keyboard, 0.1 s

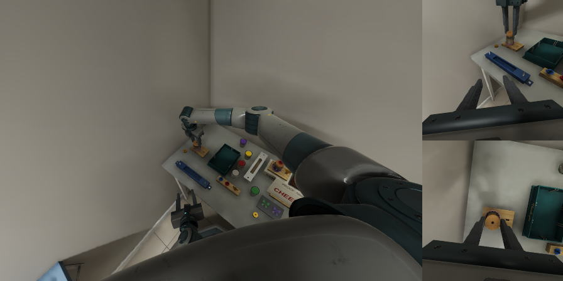R -95 735 551, 8 99 10, 79 0 -61, 45. L -129 738 219, -23 58 78, 96 0 29, 60. Base. Camera 816, 0 79 61, 100 0 0

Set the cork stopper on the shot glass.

R> f2 x10
